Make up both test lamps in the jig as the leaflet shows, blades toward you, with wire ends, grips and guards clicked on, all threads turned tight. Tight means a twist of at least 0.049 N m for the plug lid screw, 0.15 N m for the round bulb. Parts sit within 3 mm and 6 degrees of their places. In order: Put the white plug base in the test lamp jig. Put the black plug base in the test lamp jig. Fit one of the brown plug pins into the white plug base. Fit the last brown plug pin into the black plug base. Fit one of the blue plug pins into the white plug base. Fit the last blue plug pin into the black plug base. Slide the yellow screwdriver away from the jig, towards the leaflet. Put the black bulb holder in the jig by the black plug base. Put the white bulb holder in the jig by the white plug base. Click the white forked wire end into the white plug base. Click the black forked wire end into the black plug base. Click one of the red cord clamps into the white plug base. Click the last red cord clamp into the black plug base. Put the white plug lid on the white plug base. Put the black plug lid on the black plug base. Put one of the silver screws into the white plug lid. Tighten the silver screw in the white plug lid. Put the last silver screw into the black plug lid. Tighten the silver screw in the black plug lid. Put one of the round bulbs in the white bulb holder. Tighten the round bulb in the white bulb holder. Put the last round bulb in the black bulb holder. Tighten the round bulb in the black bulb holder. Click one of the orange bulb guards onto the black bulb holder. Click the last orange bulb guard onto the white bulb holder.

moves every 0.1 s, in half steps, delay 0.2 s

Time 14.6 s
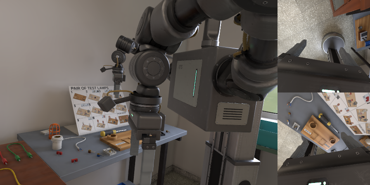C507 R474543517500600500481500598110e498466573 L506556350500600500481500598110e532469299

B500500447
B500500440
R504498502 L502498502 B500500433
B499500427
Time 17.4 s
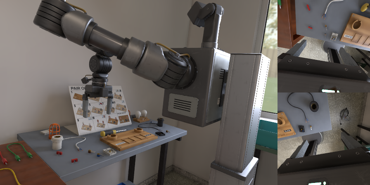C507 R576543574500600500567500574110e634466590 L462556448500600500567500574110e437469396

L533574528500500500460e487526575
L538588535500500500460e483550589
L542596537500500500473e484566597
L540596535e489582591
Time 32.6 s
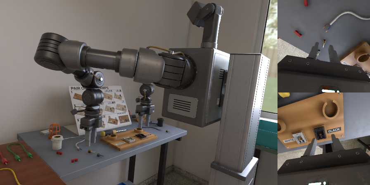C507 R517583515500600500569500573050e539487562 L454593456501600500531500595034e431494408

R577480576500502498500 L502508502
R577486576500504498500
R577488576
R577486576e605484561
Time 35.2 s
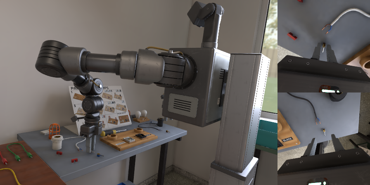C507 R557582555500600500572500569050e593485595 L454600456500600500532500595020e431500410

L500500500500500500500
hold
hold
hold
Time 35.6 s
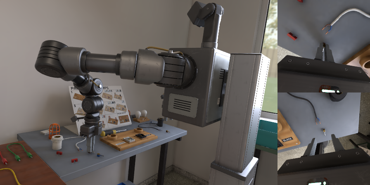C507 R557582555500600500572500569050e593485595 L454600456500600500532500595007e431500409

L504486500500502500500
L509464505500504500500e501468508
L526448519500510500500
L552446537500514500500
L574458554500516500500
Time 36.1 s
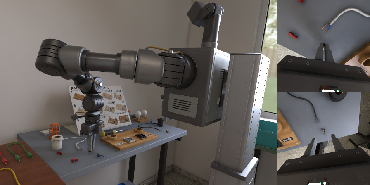C507 R557582555500600500572500569050e593485595 L455597457500600500533500594007e431498410

L585472563500516500500
L589484565498518500500
L591490564498518500500e535488623
L589492563500516500500e545490621
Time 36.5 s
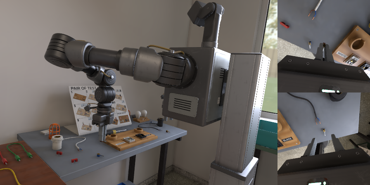C507 R557582555500600500572500569050e593485595 L468589466500600501543499590007e433492425

L589492563500516500500e547492611
L583494561500518498500e550498599
L574502554500518498500
L557512541502516500500
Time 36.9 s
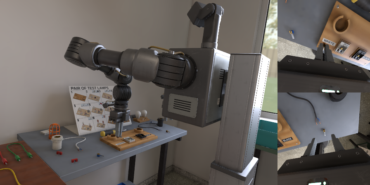C507 R557582555500600500572500569050e593485595 L485587479499600500553500585007e441490449

L541518529502516500500
L524520517500516500500
L509518507500512500500
L502514502500508500500
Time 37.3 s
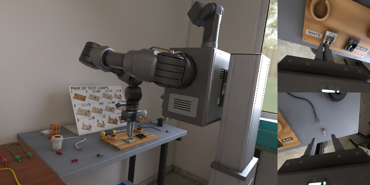C507 R558582555500600500572500569050e593485595 L498589488500600500563500578007e450492464

L500510500
hold
hold
hold
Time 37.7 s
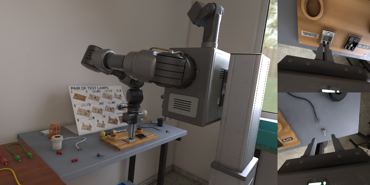C507 R557582555500600500572500569050e593485595 L499592489500600500568500573007e451495465

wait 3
L498506500
L498512498
L498516498
L500516500
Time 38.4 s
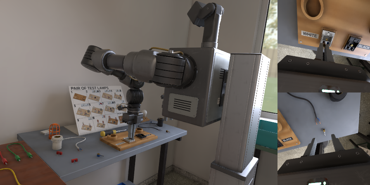C507 R557582555500600500572500569050e593485595 L499593489500600500568500573007e451496465

L500514500
L500510500
hold
L500502500
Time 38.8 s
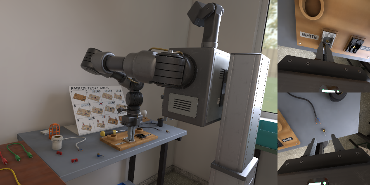C507 R557582555500600500572500569050e593485595 L499595489500600500568500573007e451498465

hold
hold
L500500500500500500510
L500500500500500500506
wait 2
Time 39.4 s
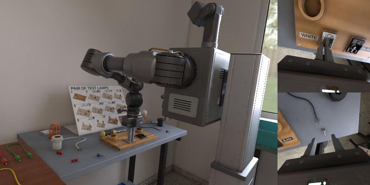C507 R557582555500600500572500569050e593485595 L499596489500600500568500573007e451499465

hold
hold
R500526500500500500484 L497478494500494500500
R500550500 L488460482500488500500
R500560500 L466454462502482500500
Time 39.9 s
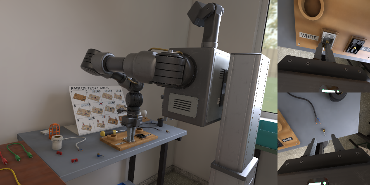C507 R557582555500600500572500569050e593485595 L499596489500600500568500573013e451499465

R500552500 L447462437500476498500e453462422
R500538498 L435472421500474498500
R498524498 L432480417500474500500
R500514500 L434484417500474500500
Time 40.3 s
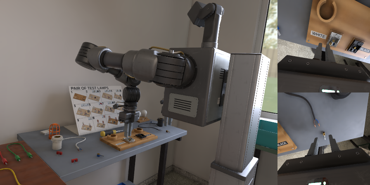C507 R558592556500600500572500569034e591494596 L493588482500600501559500581013e445492456

R500508500 L433484419498472500500
R502504500 L435486421498472500500
L439488426498474500500e478486384
L446490435500474500500
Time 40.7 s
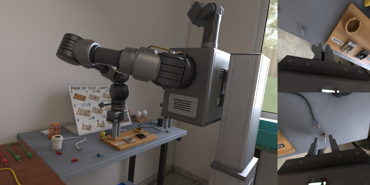C507 R557596555500600500572500569034e591497596 L479584466500600501542499591013e435489433

L456492446500474500500
L470494464500480500500
L481496477498484500500
L491498489
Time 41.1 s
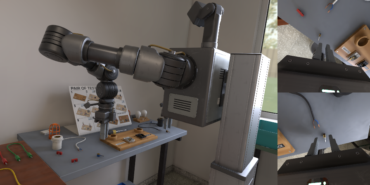C507 R557596555500600500572500569034e591497596 L469582452501600501525499597013e432487411

L497498496
hold
hold
hold
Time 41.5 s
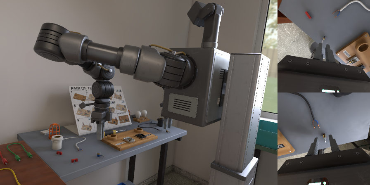C507 R557596555500600500572500569034e591497596 L466582449501600500518500598013e432487406

R502506500500510500486
R504512499500520500500
R504518499500518500500
R502518500
R502516500
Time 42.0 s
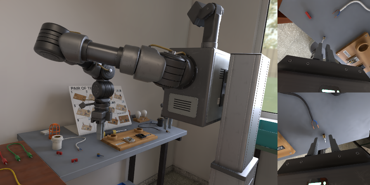C507 R558597555500600500577500564030e591498596 L466582449501600500518500598013e432487406

R500510500
hold
hold
hold
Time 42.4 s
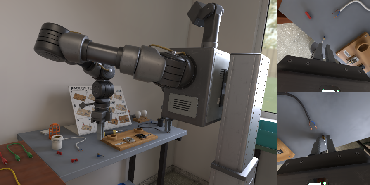C507 R558600555500600500579500561020e591501596 L466582449501600500518500598013e432487406

R500500500500500500480
hold
hold
hold
R499486496e490484499
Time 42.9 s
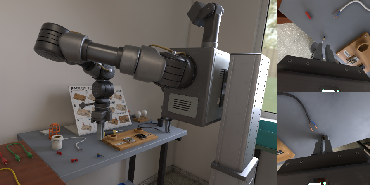C507 R558600555500600500579500561007e591501596 L466582449501600500518500598013e432487406

R491460489e486460496
R473444470500496500500
R451446443500494500500
R431460423500494500500
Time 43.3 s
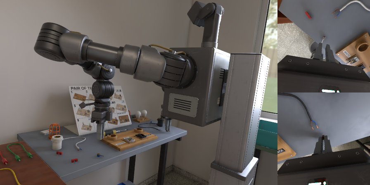C507 R557597554500600500579500561007e590498596 L466582449501600500518500598013e432487406

R422478414500494498500
R418488411500492500500e374488430
R421492409500492500500e382488425
R423490410500494500500
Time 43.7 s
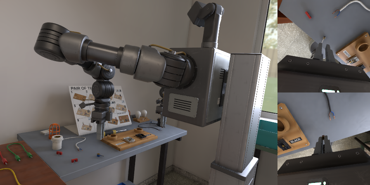C507 R545589541500600500576500565007e570491588 L466582449501600500518500598013e432487406

R421490409500494500500
R424494414500494502500
R427500420500492502500
R440508434498492502500
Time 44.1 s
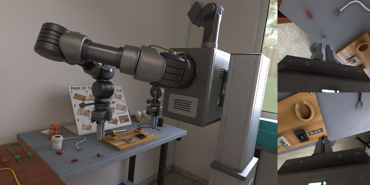C507 R529587523501600501573499568007e548489572 L466582449501600500518500598013e432487406

R456516450498494500500
R474522469500494500500
R488522484
R495516495500496502500
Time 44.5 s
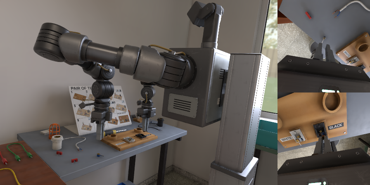C507 R517588509501600500570500572007e536492559 L466582449501600500518500598013e432487406

R498510500
R502506500
hold
hold
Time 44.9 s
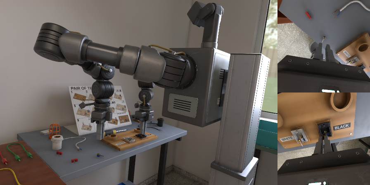C507 R515592507500600500568500574007e534495557 L466582449501600500518500598013e432487406

hold
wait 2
R500506500500502500500e498498498
R500512500
R502514500
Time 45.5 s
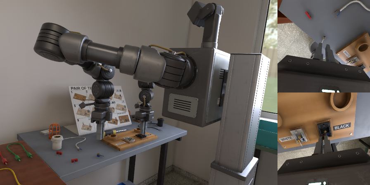C507 R515592507500600500568500574007e534495557 L466582449501600500518500598013e432487406

R502514500
R500512500
R500510500
hold
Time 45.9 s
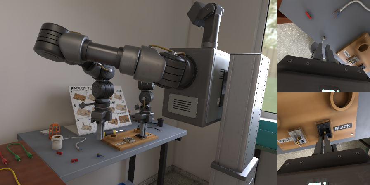C507 R515595507500600500568500573007e534497557 L466582449501600500518500598013e432487406

hold
hold
R500500500500500500510
R500500500500500500506
hold
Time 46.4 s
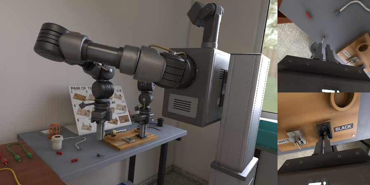C507 R515596507500600500568500573007e534498556 L466582449501600500518500598013e432487406

hold
hold
hold
R505478511500506500500 L500526500500500502521
R511458526500512500500 L500552500
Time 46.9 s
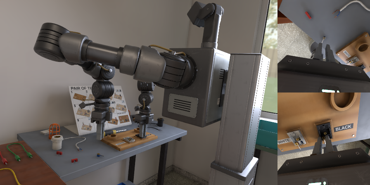C507 R515596507500600500568500573013e534498556 L466582449501600500518500598013e432487406

R523452557500520500500 L500562500
R536464585500526500500 L500554502
R543478604500530500500 L500538502
R547488607500530500500e585482581 L502524502e500512500
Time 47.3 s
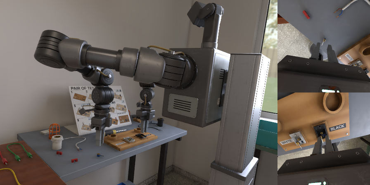C507 R517590512500600500573500568013e538493561 L466590449500600500518500598031e431494408

R547492609500530500500 L502512500
R545490606500530500500 L500508498
R543490606500530498500
R543490604500528498500
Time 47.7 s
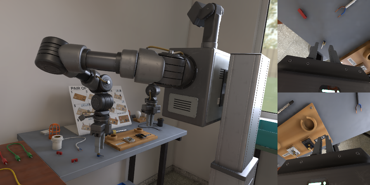C507 R526586533499600500586500551013e555489578 L466596449500600500518500598034e431498409

R543492606500528500500
R545492606500530500500e600490541
R545492606500530500500e595490532 L502500500
R543490604502528500500e590492525
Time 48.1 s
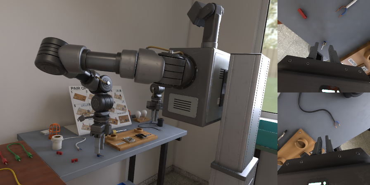C507 R535585554500600500595500533013e575488590 L466596449500600500518500598034e431498409

R543490604502528500500e582496518
R542492600500530500500e575496513
R537492589500530500500e563498510
R531494572500528500500
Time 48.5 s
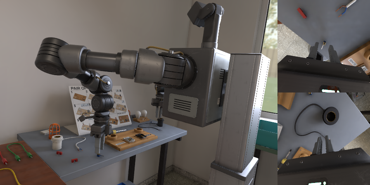C507 R544583575500600500599500513013e594486596 L466596449500600500518500598034e431498409

R522496551502522500500
R514496532502518498500
R506498515
R501498504500504500500
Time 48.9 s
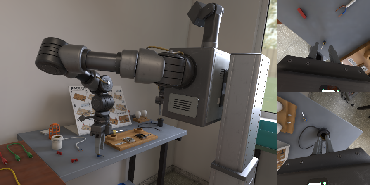C507 R550582590500600500600500494013e605486597 L466596449500600500518500598034e431498409

hold
R500500500
hold
L500502500500506500486
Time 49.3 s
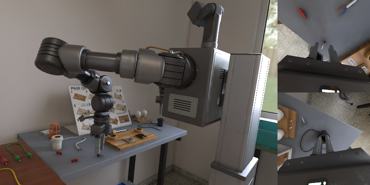C507 R551581592500600500599500489013e606486597 L466596449500600500518500598034e431498409

L500508500500518500500
L500514502500522500500
L500518502500516500500
L500516500500508500500
